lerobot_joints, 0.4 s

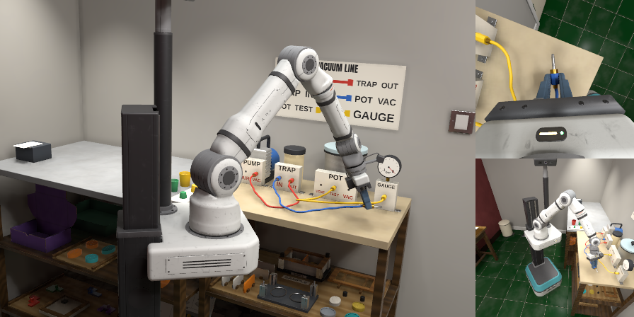R joints -24 38 105 -36 24 69, 626 198 76, 37 -9 -92, -23 -97 1, 16. Torso joints 549. Base. Camera -163 -1274 636, 21 95 -25, 98 -20 4
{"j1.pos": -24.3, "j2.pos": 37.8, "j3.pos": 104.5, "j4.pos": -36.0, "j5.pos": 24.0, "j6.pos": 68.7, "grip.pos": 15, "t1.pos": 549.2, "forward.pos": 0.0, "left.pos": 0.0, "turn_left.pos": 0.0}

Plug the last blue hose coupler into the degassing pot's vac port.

{"j1.pos": -25.1, "j2.pos": 35.0, "j3.pos": 107.1, "j4.pos": -14.1, "j5.pos": 16.8, "j6.pos": 23.5, "grip.pos": 0, "t1.pos": 549.2, "forward.pos": 0.0, "left.pos": 0.0, "turn_left.pos": 0.0}
